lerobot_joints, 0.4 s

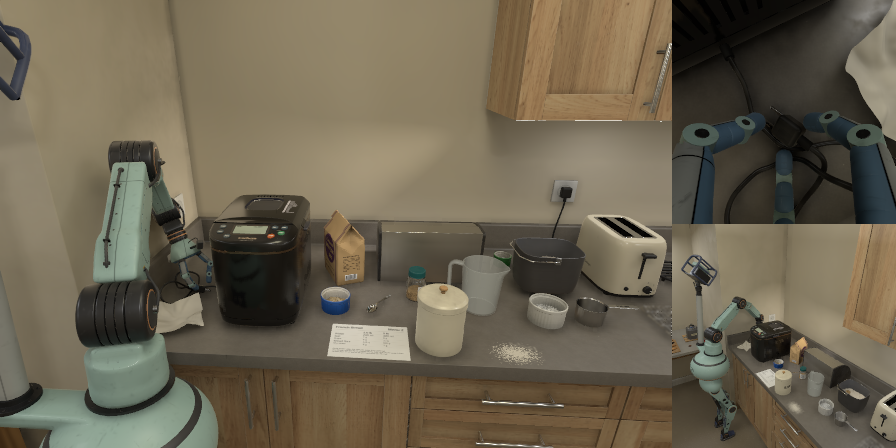R joints -17 42 88 -22 66 -94, 480 63 35, -22 -40 -89, -58 79 -21, 43, tips 0 -30 147, 26 15 147, -24 14 146. Torso joints 313. Base. Camera -655 -469 699, 93 7 -37, 7 -100 -1
{"j1.pos": -16.8, "j2.pos": 42.4, "j3.pos": 88.5, "j4.pos": -22.0, "j5.pos": 66.3, "j6.pos": -93.7, "grip.pos": 30, "thumb_x.pos": 0.0, "thumb_y.pos": -29.5, "thumb_z.pos": 146.7, "index_x.pos": 25.9, "index_y.pos": 15.4, "index_z.pos": 146.7, "middle_x.pos": -24.5, "middle_y.pos": 14.3, "middle_z.pos": 146.3, "t1.pos": 313.0, "forward.pos": 0.0, "left.pos": 0.0, "turn_left.pos": 0.0}

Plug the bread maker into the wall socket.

{"j1.pos": -17.8, "j2.pos": 38.0, "j3.pos": 97.7, "j4.pos": -28.7, "j5.pos": 55.3, "j6.pos": -91.4, "grip.pos": 33, "thumb_x.pos": 0.0, "thumb_y.pos": -29.8, "thumb_z.pos": 146.8, "index_x.pos": 26.1, "index_y.pos": 14.9, "index_z.pos": 146.6, "middle_x.pos": -29.7, "middle_y.pos": 17.8, "middle_z.pos": 147.2, "t1.pos": 313.0, "forward.pos": 0.1, "left.pos": 0.2, "turn_left.pos": 0.0}
